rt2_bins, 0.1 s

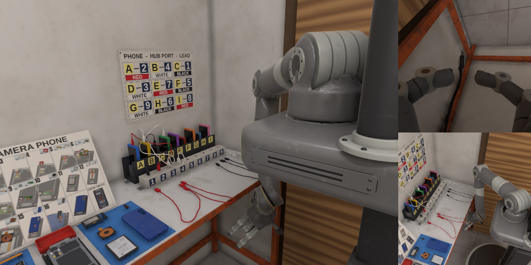R 372 -284 574, 38 -39 -84, 35 90 -26, 27, tips 0 -26 158, 30 125 157, 0 24 160, -30 124 158. Base. Camera -108 535 1267, 68 -68 -27, -72 -70 -4

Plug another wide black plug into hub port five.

0 129 127 128 127 128 124 209 128 128 128 128 128 128 128 128 128 128 128 128 128 128 128
